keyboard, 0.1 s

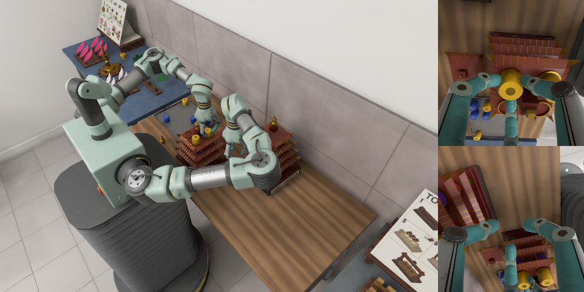R 14 870 767, 0 100 0, -99 0 10, 41, tips 0 -29 146, 25 14 147, -25 14 147. L -109 916 945, 0 100 0, -30 0 -95, 33, tips 0 24 146, 22 -12 147, -21 -12 147. Base. Camera 1118, -4 73 68, 100 6 0

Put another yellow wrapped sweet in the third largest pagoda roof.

R> x1 L> a1 r9 w2 z5 thumb 0 1 0 middle -1 -1 0
